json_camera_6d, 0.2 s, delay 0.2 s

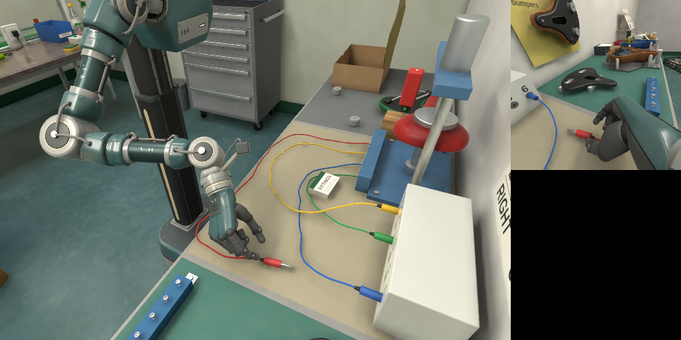R 4 159 613, 66 69 29, -29 60 -74, 15, tips 14 25 124, 15 68 125, 6 43 74, -10 40 66, -21 39 60. Base. Camera 554, -4 -78 -62
{"arm": {"position": [0.004, 0.159, 0.613], "rotation": [0.688, -0.409, -0.600, -0.293, 0.601, -0.744], "gripper": 0.015, "thumb": [0.014, 0.025, 0.124], "index": [0.015, 0.068, 0.125], "middle": [0.006, 0.043, 0.074], "ring": [-0.010, 0.040, 0.066], "little": [-0.021, 0.039, 0.060]}, "base": [0.000, 0.000, 0.000]}

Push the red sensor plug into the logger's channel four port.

{"arm": {"position": [0.009, 0.165, 0.614], "rotation": [0.688, -0.407, -0.601, -0.294, 0.601, -0.744], "gripper": 0.015, "thumb": [0.015, 0.025, 0.124], "index": [0.015, 0.069, 0.125], "middle": [0.006, 0.043, 0.074], "ring": [-0.010, 0.040, 0.066], "little": [-0.021, 0.039, 0.060]}, "base": [0.000, 0.000, 0.000]}
